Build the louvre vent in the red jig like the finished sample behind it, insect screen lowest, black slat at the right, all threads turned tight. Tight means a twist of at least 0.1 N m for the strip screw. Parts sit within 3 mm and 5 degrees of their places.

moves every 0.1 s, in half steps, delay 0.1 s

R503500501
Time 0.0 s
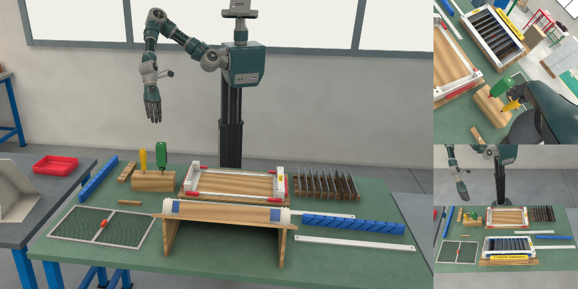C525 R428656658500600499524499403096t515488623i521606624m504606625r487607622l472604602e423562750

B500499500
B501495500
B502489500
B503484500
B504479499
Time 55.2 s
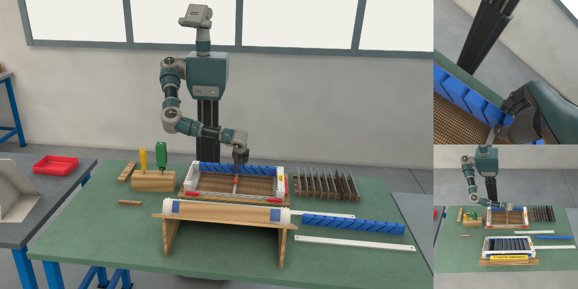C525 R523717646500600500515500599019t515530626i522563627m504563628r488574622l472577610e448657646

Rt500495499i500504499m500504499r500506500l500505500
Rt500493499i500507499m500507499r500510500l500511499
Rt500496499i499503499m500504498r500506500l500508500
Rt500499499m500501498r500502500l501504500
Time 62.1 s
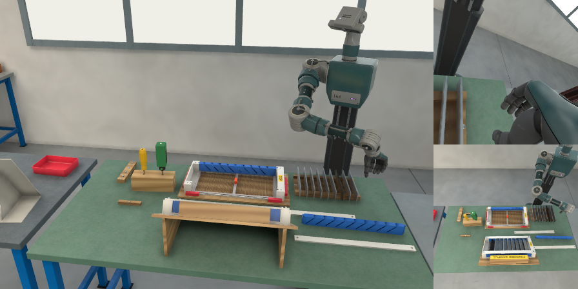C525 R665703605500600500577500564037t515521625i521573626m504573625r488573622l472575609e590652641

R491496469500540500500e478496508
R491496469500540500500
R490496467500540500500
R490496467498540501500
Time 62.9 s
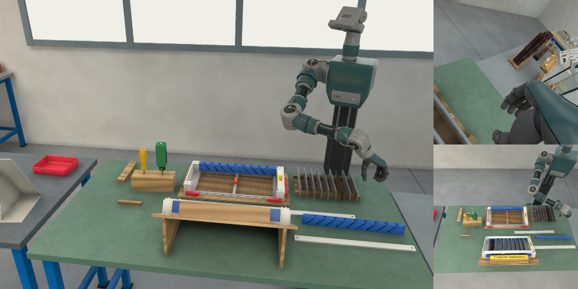C525 R660701591500600500599500510037t515521625i521573626m504573625r488573622l472575609e582652645

R490496467500540500500e486492503
R490496467498540501500
R490496467498540501500
R493496469500540500500
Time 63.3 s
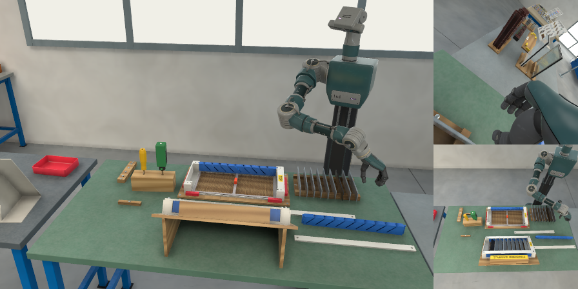C525 R658701584500600500598500482037t515521625i521573626m504573625r488573622l472575609e580651646

R493496469500542500500
R490496467498542501500
R491496469498540501500
R491496469500540500500
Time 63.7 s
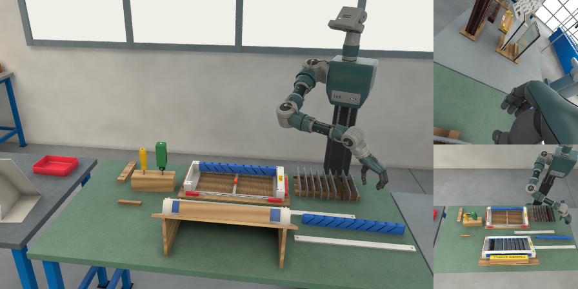C525 R656700577500600500589500454037t515521625i521573626m504573625r488573622l472575609e578650646

R493496469500540500500
R492496467498540501500
R492496467498540501500e504492494
R490496467500542500500e507490491
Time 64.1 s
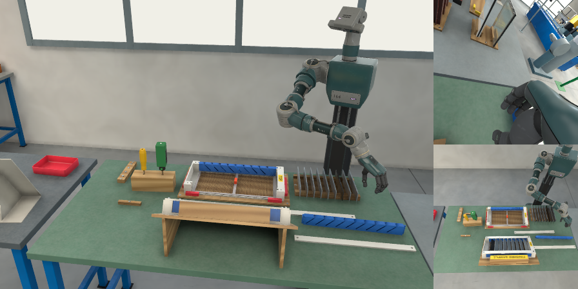C525 R654699570500600500572500431037t515521625i521573626m504573625r488573622l472575609e579649645

R490496467500542500500
R493496469498540501500
R493496469498540501500
R493496469500542500500
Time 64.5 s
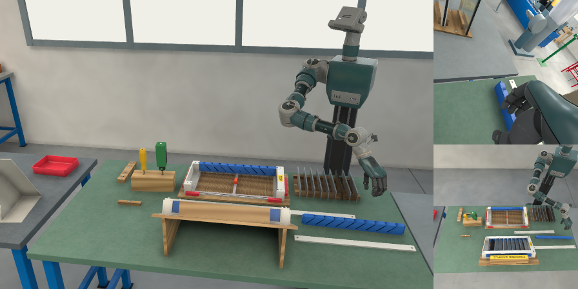C525 R651698563500600500549500413037t515521625i521573626m504573625r488573622l472575609e582648643

R490496467500542500500
R492496467500540500500
R490496467499540503500e525480480
R491496469499540503500e525468476
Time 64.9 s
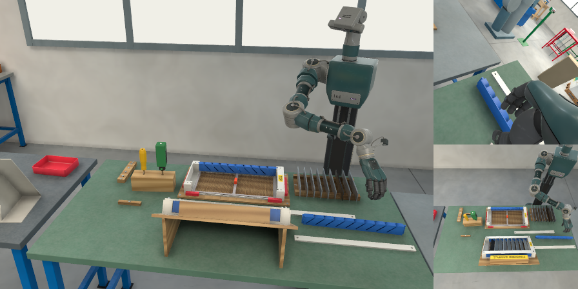C525 R649698556500600501522501402037t515521625i521573626m504573625r488573622l472575609e586647641

R490494467498540501500e530474476
R490496467500540500500
R491494469500540500500
R493496475500534500500
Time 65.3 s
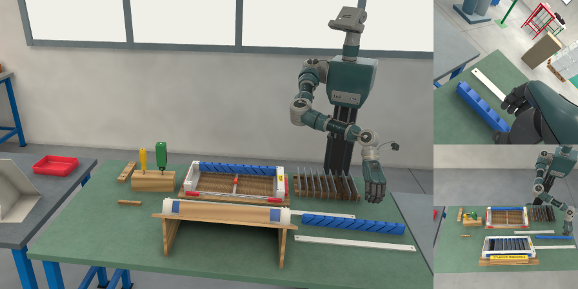C525 R647697549500600501493501400037t515521625i521573626m504573625r488573622l472575609e593643637

R496498482498524501500
R499498492499512503500
hold
R501498502
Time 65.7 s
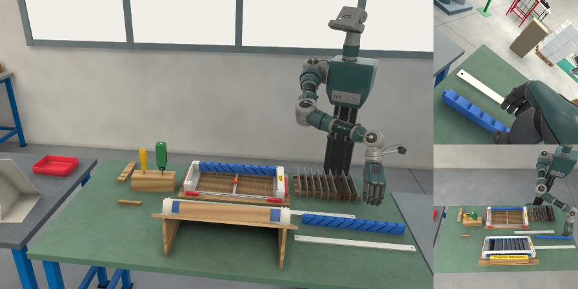C525 R646697547500600500482500402037t515521625i521573626m504573625r488573622l472575609e597643635

R499500503500500500500
R496502501
R480518499
R461538498
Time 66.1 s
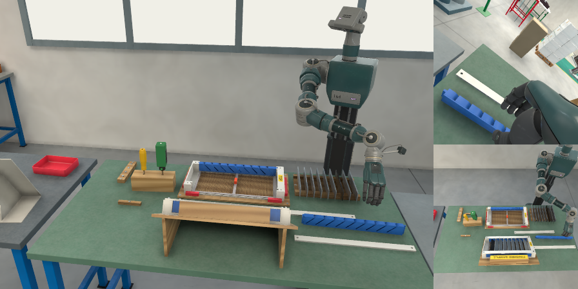C525 R645698546500600501482500402037t515521625i521573626m504573625r488573622l472575609e596644636

R438560495499502498500
R428572495497502499500
R438576495e487528518
R461572498e502524510
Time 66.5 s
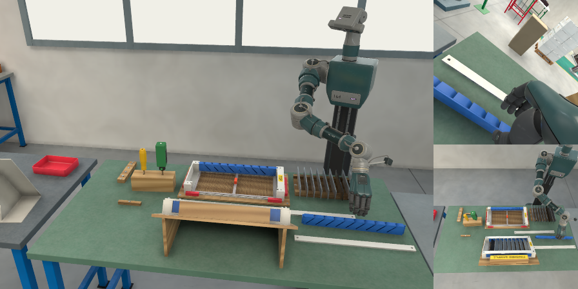C525 R631712545500600500481500402037t515521625i521573626m504573625r488573622l472575609e592650640

R485558499
R496546501
R501522502
hold
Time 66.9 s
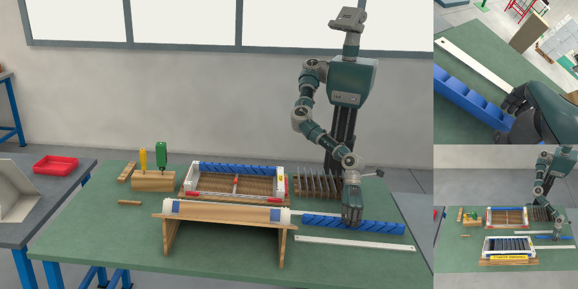C525 R629722545500600500481500402037t515521625i521573626m504573625r488573622l472575609e594654640

hold
Rt501510500i500493500m500493500
Rt501517500i501492501m500491502
Ri500492500m500491501
Ri500490499m500490499
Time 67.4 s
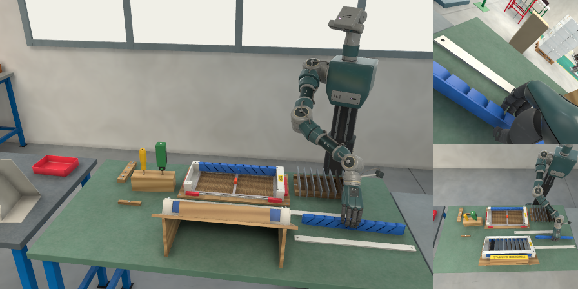C525 R629722545500600500481500402019t516532625i522567627m504566627r488573622l472575609e594654641

R503500501t501507498i499489498m500488497
Rt501511496i499489498m500488497
Rt500512496i499488497
Rt500517495i499486496
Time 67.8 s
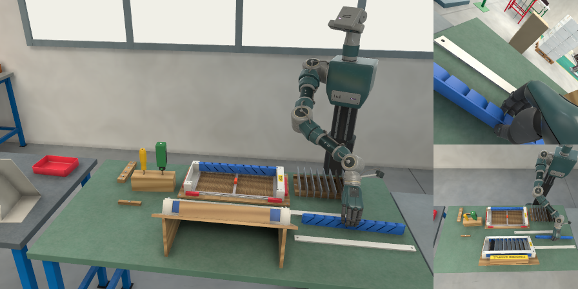C525 R629722544500600500481500402015t516531626i521561626m503561627r488573622l472575609e594654640

Rt500522493
Rt500527491
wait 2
R501478502
R500456504
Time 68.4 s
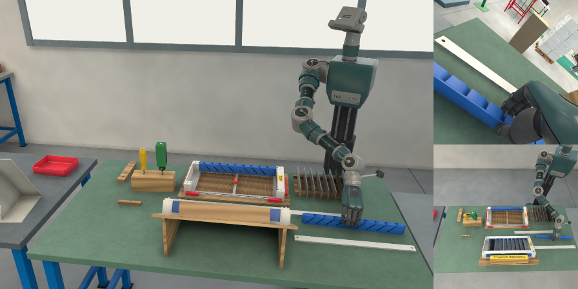C525 R629721545500600500481500402014t515532626i520561627m503561628r488573622l472575609e594653641

R502428510
R505418519
R505426519e468468501
R504448518e478474500
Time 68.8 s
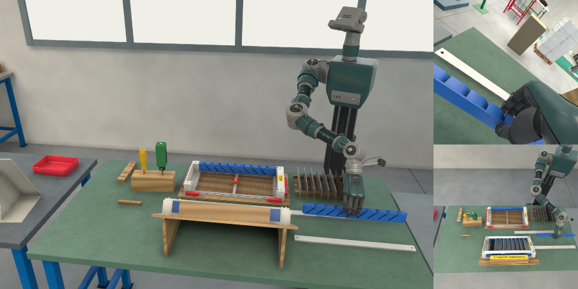C525 R629706547500600499481499402014t514532626i521561627m503562628r488573622l472575609e587648641

R502472510
hold
hold
hold
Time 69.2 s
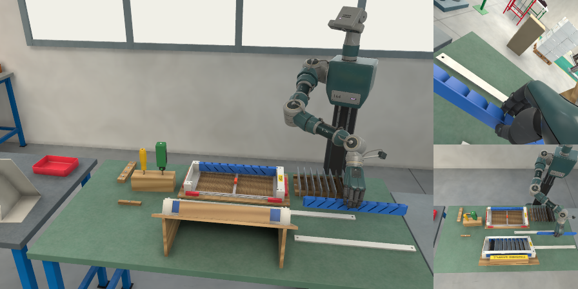C525 R629703548500600500481500402014t514532626i521561627m503562628r488573622l472575609e585646641

hold
hold
R503498501
R504498500
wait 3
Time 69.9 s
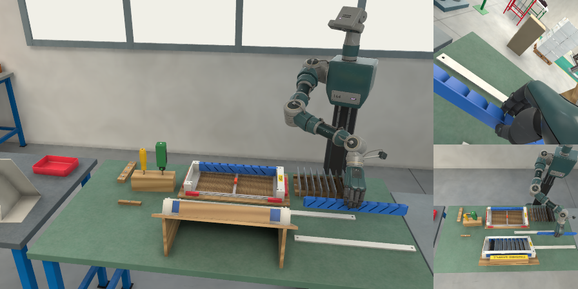C525 R630703548500600500481500402014t514532626i521561627m503562628r488573622l472575609e586646641

hold
B501496506
B503488516
B505478529
B507469540
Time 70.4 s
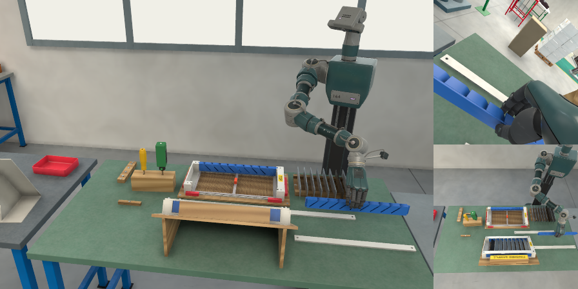C525 R633703548500600500485500401014t514532626i521561627m503562628r488573622l472575609e584646639

B509462551
B512455560
B514450568
B516445574
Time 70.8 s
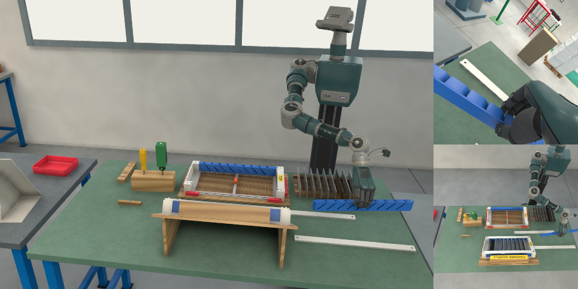C525 R641703550500600500502500400014t514532626i521561627m503562628r488573622l472575609e578646631

R499498503 B516442578
B517440580
B517440581
B517442580
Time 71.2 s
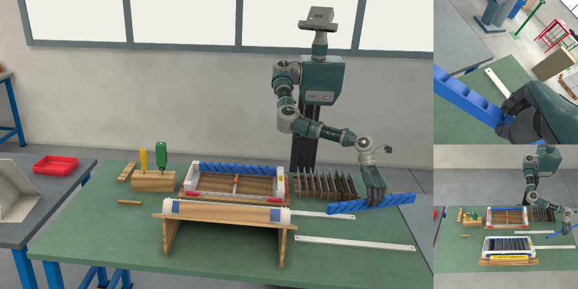C525 R651703554500600500524500403014t514532626i521561627m503562628r488573622l472575609e573646619

B516444577
B515448571
B513452564
B511459555
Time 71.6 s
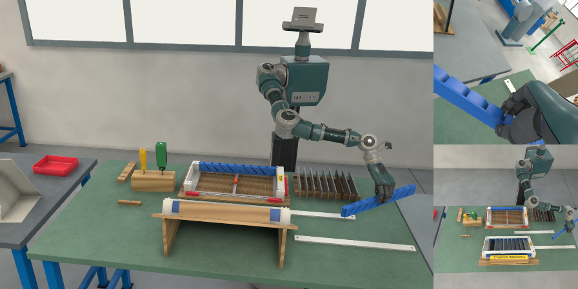C525 R661703559500600500544500410014t514532626i521561627m503562628r488573622l472575609e570646607

B509466546
B507474535
B504483523
B501492511
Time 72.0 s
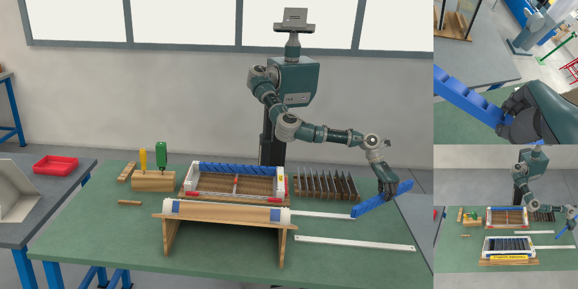C525 R665703563500600500553500415014t514532626i521561627m503562628r488573622l472575609e570646601

hold
hold
hold
hold
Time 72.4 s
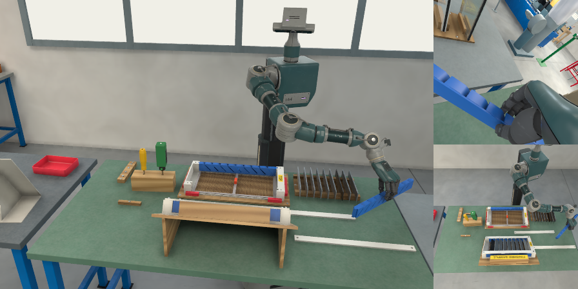C525 R666703563500600500553500415014t514532626i521561627m503562628r488573622l472575609e570646601

R472494511500496500500
R443490524500492500500
R412486533500488500500
R399484538500484500500
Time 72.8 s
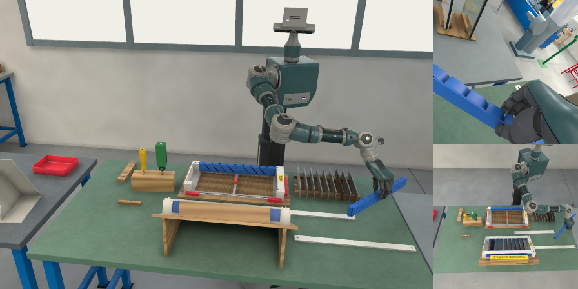C525 R656702567500600499557499418014t514532626i521561627m503562628r488573622l472575609e558647598

R391484541500482500500e379490490
R390484543503482501500e379482496
R390484543503484501500
R392482543503484501500
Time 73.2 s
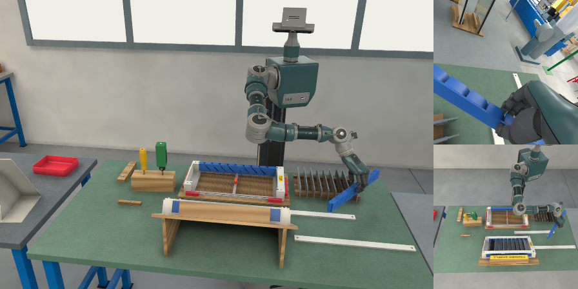C525 R633699574501600499567499425014t514532626i521561627m503562628r488573622l472575609e533645597

R392482543501482502500
R392482543501482502500
R392484543503482501500e385470541
R392484543502484499500e386462549
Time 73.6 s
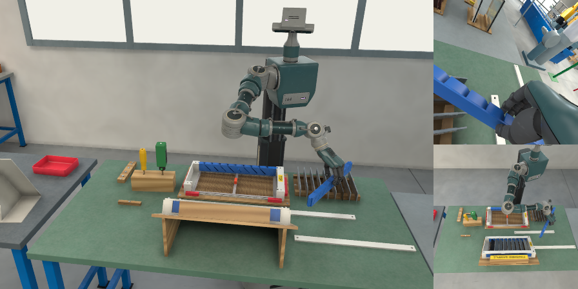C525 R610695582500600500575499434014t514532626i521561627m503562628r488573622l472575609e509641604

R392482543500484500500
R392484543501482502500
R394484542503482501500
R394484542503482501500
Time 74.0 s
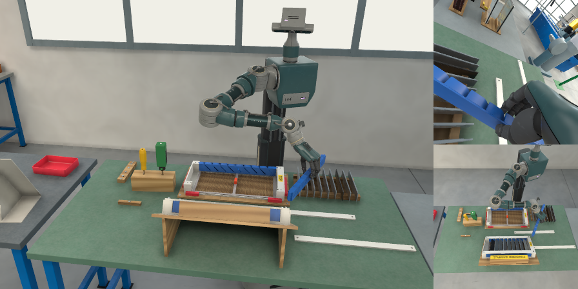C525 R588692590500600500583499444014t514532626i521561627m503562628r488573622l472575609e487633617

R394482542500484500500
R393482540500484500500
R393484540500484500500
R393484540503482501500
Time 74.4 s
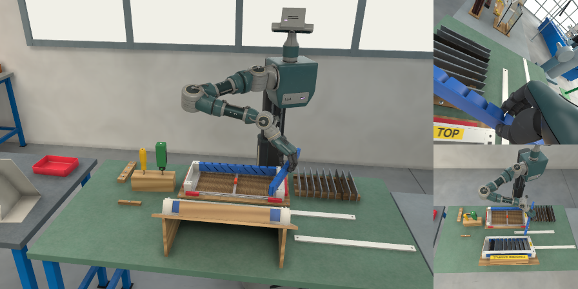C525 R565689598501600499589499453014t514532626i521561627m503562628r488573622l472575609e469624639

R394484542503482501500
R393482540500484500500
R393484540500484500500
R393484540501484502500e485468619
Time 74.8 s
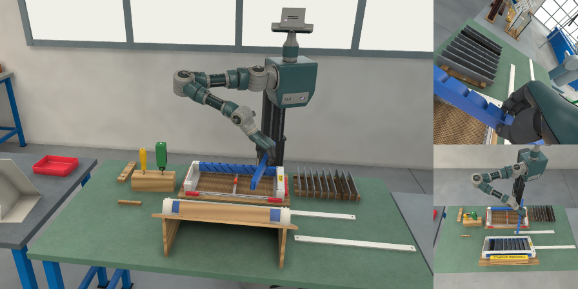C525 R543686606501600499593499464014t514532626i521561627m503562628r488573622l472575609e461615665

R393484540503482501500e494476609
R393484538503482501500e500484603
R393484538503482501500
R394486537501482502500
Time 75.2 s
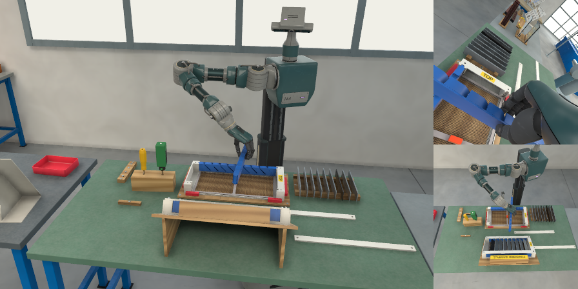C525 R521683614500600500597500476014t514532626i521561627m503562628r488573622l472575609e461611686

R399486532500476500500
R410490523503468501500
R439496508503462501500
R467502493503458501500
